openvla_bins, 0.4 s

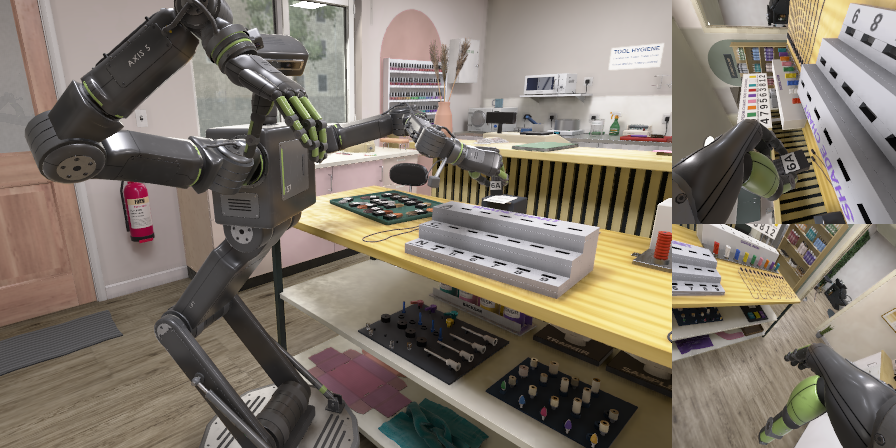R -78 -108 623, 2 96 28, 94 8 -34, 96, tips 15 -12 123, 21 106 124, 4 106 125, -13 107 122, -28 104 102. L 429 -111 1131, 58 41 71, -77 -3 64, 14, tips 15 -27 124, 15 -68 125, 6 -45 63, -10 -43 56, -22 -42 51. Base. Camera 421, -2 -96 -28

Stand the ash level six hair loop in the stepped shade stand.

128 128 128 128 128 128 255 128 128 128 128 128 128 128 128 128 128 128 128 128 128 128 145 154 113 155 148 142 1 128 128 128 128 128 128 128 128 128 128 128 128 128 128 128 128 128 128
